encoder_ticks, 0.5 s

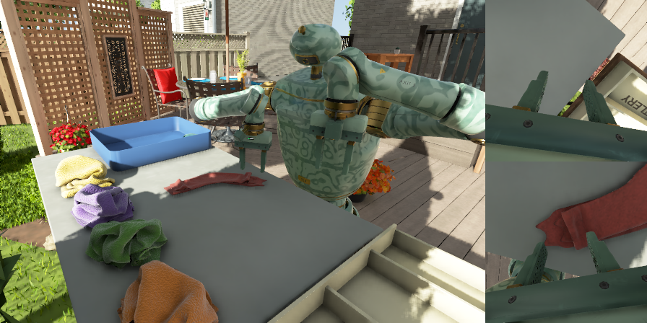R joints 102 15 -77 115 -137 130 19, 422 -15 855, -1 -1 -100, 55 -83 0, 57. L joints 135 65 -90 120 160 -131 127, 444 288 972, 0 0 -100, -35 94 0, 50. Torso joints 151. Base. Camera 975 620 1232, -58 -72 -39, -78 62 1
3211,2217,1174,3356,488,3531,2262,57,3585,2782,1022,3419,3872,555,3496,50,151,0,0,2048

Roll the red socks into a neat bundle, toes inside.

3181,2223,1175,3359,456,3528,2244,57,3581,2782,1022,3418,3869,557,3494,50,152,0,0,2048
